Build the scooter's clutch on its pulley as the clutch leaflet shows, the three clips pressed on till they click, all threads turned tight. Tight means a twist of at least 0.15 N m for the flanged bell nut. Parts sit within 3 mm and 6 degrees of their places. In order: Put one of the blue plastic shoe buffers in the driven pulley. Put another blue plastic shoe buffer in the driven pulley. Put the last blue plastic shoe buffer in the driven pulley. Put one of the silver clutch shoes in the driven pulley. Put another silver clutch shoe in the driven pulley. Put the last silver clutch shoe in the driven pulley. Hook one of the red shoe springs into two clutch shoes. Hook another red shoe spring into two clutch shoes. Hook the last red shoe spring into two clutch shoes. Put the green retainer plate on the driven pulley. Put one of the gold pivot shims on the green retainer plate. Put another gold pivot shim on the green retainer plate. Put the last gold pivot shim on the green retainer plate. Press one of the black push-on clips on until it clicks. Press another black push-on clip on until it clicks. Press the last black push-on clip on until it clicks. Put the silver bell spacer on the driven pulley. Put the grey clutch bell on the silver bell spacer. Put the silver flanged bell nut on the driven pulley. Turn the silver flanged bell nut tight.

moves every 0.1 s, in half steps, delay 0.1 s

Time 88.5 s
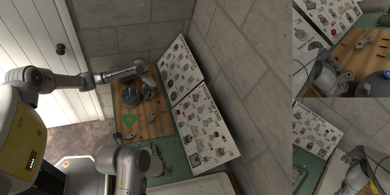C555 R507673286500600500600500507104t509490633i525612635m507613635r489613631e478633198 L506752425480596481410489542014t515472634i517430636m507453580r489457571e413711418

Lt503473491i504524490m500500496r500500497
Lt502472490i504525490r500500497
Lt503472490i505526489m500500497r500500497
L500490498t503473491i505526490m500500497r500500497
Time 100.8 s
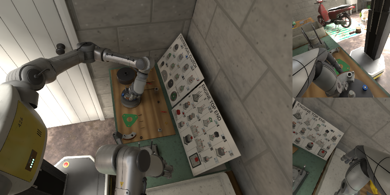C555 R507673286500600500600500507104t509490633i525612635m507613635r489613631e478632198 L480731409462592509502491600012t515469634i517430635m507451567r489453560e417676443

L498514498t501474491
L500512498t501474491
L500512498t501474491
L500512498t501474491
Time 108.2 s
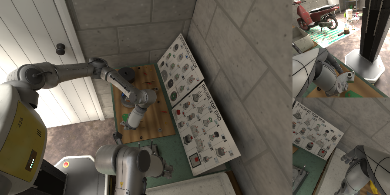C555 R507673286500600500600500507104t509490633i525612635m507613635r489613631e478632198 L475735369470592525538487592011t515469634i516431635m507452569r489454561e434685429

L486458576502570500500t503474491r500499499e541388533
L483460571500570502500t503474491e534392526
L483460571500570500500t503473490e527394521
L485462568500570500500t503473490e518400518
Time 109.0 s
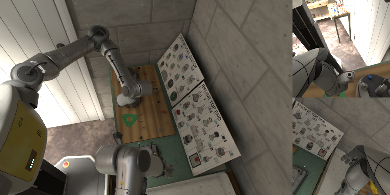C555 R507673286500600500600500507104t509490633i525612635m507613635r489613631e478632198 L471721398505592539597486520012t515469634i517431635m507451567r489453560e439643440

L482460577500570502500t502473490
L482462583500570500500t502473490
L482464593500568500500t502473490
L481490589500560500500t502473491
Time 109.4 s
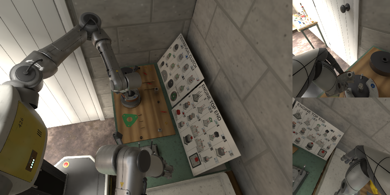C555 R507673286500600500600500507104t509490633i525612635m507613635r489613631e478633198 L468714415522592531595486472012t515469634i517431635m507451567r489453560e426633447

L484530567502548500500t502473491
L491558539502532500500t502474491
L498558514t502473490
L500540502t502473490
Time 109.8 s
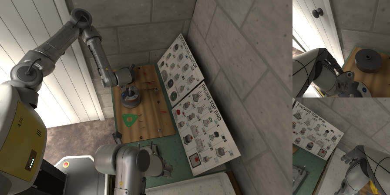C555 R507673286500600500600500507104t509490633i525612635m507613635r489613631e478633198 L467723425529593525586487451012t515469634i517431635m507451567r489453560e419636450

L498518496t502473490
L496502499t502473491
Lt502474491
Lt502474491
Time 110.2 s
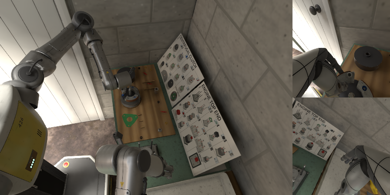C555 R507673286500600500600500507104t509490633i525612635m507613635r489613631e478633198 L467725425529592525586486450012t515469634i517431635m507451567r489453560e419637450

L498498498502502502500t502473490
L498500496506504503500t502473490
L497504494508502503500t502473491
L497506494t502474491
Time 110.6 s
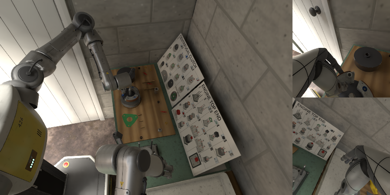C555 R507673286500600500600500507104t509490633i525612635m507613635r489613631e478633198 L467726425528592528585490449012t515469634i517431635m507451567r489453560e421639450

L498510498t502473491
L498514500t502473490
L498518500t502473490
L498520500t502473490
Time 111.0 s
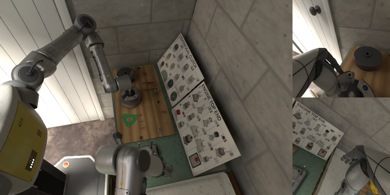C555 R507673286500600500600500507104t509490633i525612635m507613635r489613631e478633198 L467729425528592528585490449012t515469634i517431635m507451567r489453560e422641449

L498520498t502473490
L498516498t502473490
L498514498t502473491
L498512496t502473491
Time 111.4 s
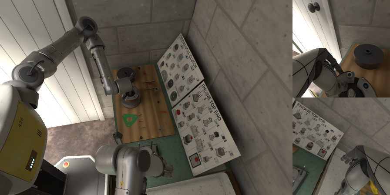C555 R507673286500600500600500507104t509490633i525612635m507613635r489613631e478633198 L467734425528592528585490449012t515469634i517431635m507451567r489453560e423644449

L498512496t502473491
L498510496t502473490
L498508498t502473490
Lt502473490
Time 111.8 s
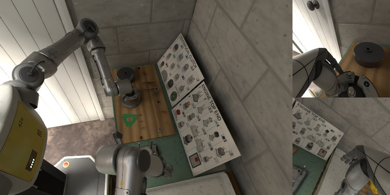C555 R507673286500600500600500507104t509490633i525612635m507613635r489613631e478633198 L467737425528592528585490449012t515469634i517431635m507451567r489453560e423646448

Lt502473490
Lt502473491
Lt502473491
Lt502474491
Lt502473490
L498496496t502473490
Lt502473490
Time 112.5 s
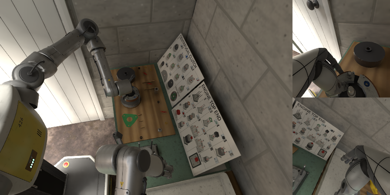C555 R507673286500600500600500507104t509490633i525612635m507613635r489613631e478633198 L467737425528592528585490449012t515469634i517431635m507451567r489453560e423646448

Lt501473490
Lt501473491
Lt501474491
Lt501480494i503521493
Lt500493498i501507498
Lt500501500i500499500
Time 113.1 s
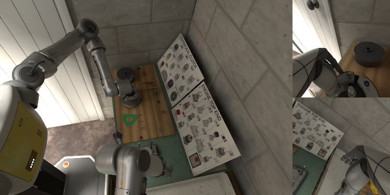C555 R507673286500600500600500507104t509490633i525612635m507613635r489613631e478633198 L467737425528592528585490449012t515469634i516431635m507451567r489453560e423646448

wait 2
Lt500500499i500499500
Lt500502500i500498500
Lt499504500i500496500
Li500497500
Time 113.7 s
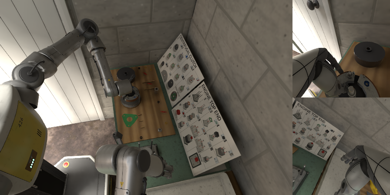C555 R507673286500600500600500507104t509490633i525612635m507613635r489613631e478633198 L467737424528592528585490449018t515473634i516427636m507451567r489453560e423646448

Lt500502500m500500501r500500501
L498494498m500501506r500502505
L498474498t500499500m500502508r500503507
L498452498m500502508r500503507
L500434498m499500506r500501506
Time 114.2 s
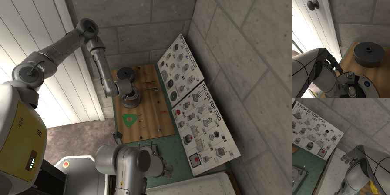C555 R507673286500600500600500507104t509490633i525612635m507613635r489613631e478633198 L467733425528592528585490449019t514474634i516425636m507453574r489456566e422643449

L498430498m499499505
Re500502502 L498438498m500500502e498462500
L498454498m500500502r500500501
L500474498
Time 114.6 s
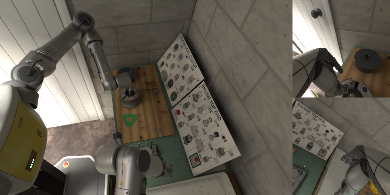C555 R507673286500600500600500507104t509490633i525612635m507613635r489613631e478633198 L466721424528592528585490449019t515474634i517425636m507453579r489457571e420635450

hold
hold
hold
Lt500501500i500498500
